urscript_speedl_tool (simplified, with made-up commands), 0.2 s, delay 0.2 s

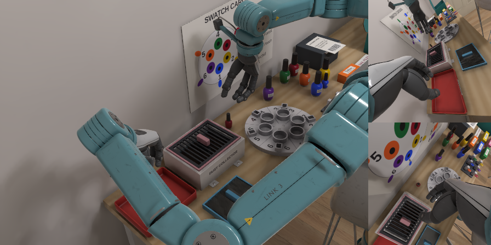R 69 629 873, -54 78 -32, 59 62 51, 42, tips 15 18 124, 21 75 125, 4 76 125. L -136 642 627, 0 100 0, -36 0 -93, 37, tips 15 -21 124, 21 -73 126, 4 -73 125. Camera 808, -6 63 77, 100 9 0

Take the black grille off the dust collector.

right: speedl(in_tool([-0.025, -0.030, 0.031, 0.08, 0.37, 1.23]), a=5)
right: rq_move(143)
right: set_thumb([0.000, 0.000, 0.000])
right: set_index([0.000, 0.000, 0.000])
right: set_middle([0.000, 0.000, 0.000])
left: speedl(in_tool([-0.035, -0.030, 0.025, 0.01, 0.01, 0.66]), a=5)
left: rq_move(155)
left: set_thumb([0.000, 0.000, 0.000])
left: set_index([0.000, 0.000, 0.000])
left: set_middle([0.000, 0.000, 0.000])
